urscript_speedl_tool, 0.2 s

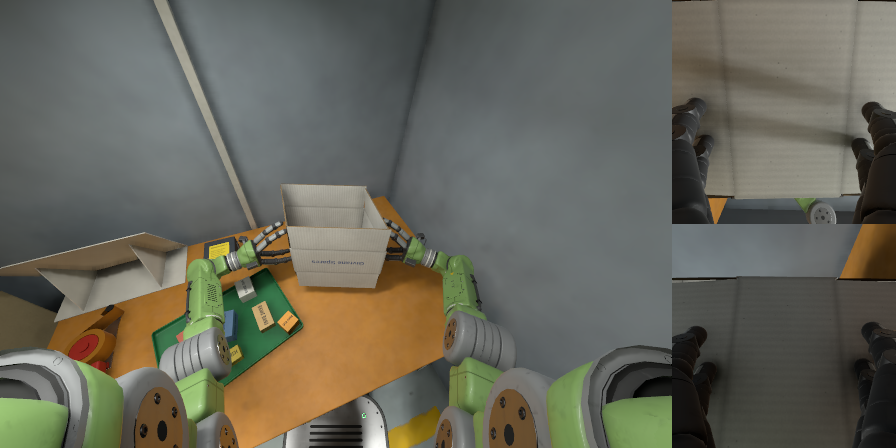R 147 603 472, -89 -1 45, -1 100 0, 126, tips 18 -74 147, 18 74 146, -18 74 147, -18 -73 147. L -172 603 457, 89 1 45, 1 -100 0, 126, tips 19 74 147, 18 -74 147, -18 -74 147, -18 73 147. Base. Head 0 48. Camera 816, 0 74 67, 100 0 0

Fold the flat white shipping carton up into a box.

speedl(in_tool([-0.004, 0.060, 0.000, 0.00, 0.00, 0.00]), a=5) # right
rq_move(0) # right
set_thumb([0.000, 0.000, 0.000]) # right
set_index([0.000, 0.000, 0.000]) # right
set_middle([0.000, 0.000, 0.000]) # right
set_ring([0.000, 0.000, 0.000]) # right
speedl(in_tool([-0.001, -0.062, -0.001, 0.00, 0.00, 0.00]), a=5) # left
rq_move(0) # left
set_thumb([0.000, 0.000, 0.000]) # left
set_index([0.000, 0.000, 0.000]) # left
set_middle([0.000, 0.000, 0.000]) # left
set_ring([0.000, 0.005, 0.000]) # left
set_base([0.000, 0.000, 0.00])
set_head([0.00, 0.00])
